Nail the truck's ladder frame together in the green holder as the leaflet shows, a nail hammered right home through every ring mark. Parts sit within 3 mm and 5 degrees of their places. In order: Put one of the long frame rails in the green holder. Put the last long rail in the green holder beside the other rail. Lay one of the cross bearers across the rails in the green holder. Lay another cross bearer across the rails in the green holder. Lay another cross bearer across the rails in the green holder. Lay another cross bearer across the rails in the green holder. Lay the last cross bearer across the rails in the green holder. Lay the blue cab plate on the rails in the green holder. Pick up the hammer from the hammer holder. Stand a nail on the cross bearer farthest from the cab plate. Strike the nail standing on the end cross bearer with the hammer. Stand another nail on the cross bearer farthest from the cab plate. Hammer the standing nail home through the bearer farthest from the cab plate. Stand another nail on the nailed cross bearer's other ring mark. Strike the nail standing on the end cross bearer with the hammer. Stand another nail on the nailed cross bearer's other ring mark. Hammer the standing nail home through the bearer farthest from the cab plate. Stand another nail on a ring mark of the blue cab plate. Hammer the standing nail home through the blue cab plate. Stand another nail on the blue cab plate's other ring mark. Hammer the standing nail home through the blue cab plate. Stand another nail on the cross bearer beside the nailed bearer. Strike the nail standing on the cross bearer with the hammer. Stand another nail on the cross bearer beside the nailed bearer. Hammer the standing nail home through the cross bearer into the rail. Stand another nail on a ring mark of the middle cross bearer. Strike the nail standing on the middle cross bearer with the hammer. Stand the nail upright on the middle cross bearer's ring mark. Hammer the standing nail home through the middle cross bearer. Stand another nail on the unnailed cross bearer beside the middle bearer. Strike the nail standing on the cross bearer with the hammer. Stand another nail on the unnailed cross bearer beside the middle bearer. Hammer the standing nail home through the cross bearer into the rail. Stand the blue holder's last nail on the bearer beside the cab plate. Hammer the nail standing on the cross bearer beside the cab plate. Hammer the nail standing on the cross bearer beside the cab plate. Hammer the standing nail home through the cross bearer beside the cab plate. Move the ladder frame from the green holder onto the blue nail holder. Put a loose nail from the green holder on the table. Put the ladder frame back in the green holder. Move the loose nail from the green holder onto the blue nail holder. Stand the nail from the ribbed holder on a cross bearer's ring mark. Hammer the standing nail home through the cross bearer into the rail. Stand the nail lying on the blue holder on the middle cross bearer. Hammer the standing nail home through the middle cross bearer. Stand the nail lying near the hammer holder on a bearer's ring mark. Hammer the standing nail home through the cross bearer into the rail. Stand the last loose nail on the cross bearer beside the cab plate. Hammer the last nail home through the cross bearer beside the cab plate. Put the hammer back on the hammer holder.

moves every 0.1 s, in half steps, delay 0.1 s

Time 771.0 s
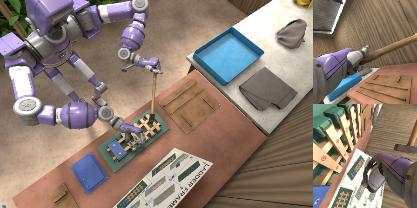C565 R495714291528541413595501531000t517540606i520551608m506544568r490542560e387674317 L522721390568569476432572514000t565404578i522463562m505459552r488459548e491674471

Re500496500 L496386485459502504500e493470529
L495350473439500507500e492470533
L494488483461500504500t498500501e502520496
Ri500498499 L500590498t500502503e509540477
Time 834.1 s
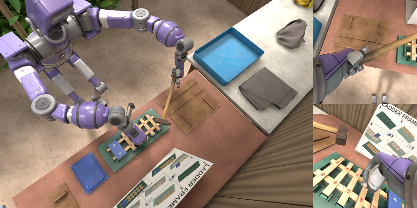C565 R497728308510599511572500431000t518540606i519550607m507543567r490542559e399681325 L532716392432572488427436526000t564404579i522462563m505459552r488459547e491673455

R484458478494496501500
R485456476484490502500
R488470479475484505500
R490480481471480507500
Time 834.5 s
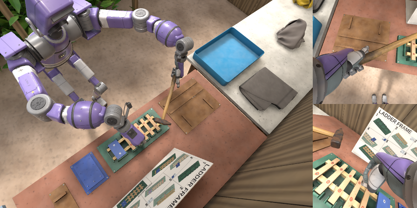C565 R494720303507600500577494436000t518540606i519550607m507544567r490542559e396677323 L532716392432572487427436526000t564404579i522462563m505459552r488459547e491673455

R492486485471478509500
R493490487471478509500e490482497
R493492487469480507500
R495496487469480507500
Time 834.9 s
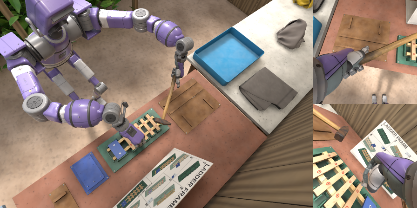C565 R492718299503598478587486452000t518540606i519550607m507544567r490542559e394673322 L532716392432572487427436526000t564404579i522462563m505459552r488459547e491673455

R495498487471478507500
R495496489469478507500
R493496489469480507500
R493498489469478507500
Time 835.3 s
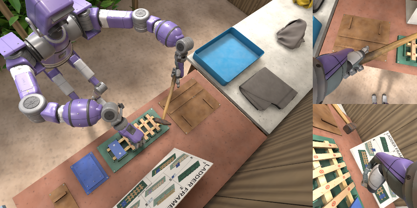C565 R491717296504590457594482470000t518540606i519550607m507544567r490542559e391673320 L532716392432572488428436526000t564404579i522462563m505459552r488459547e491673455

R495498487471478507500
R493498487471478509500
R493498487469480507500
R493498487469478507500e487494493
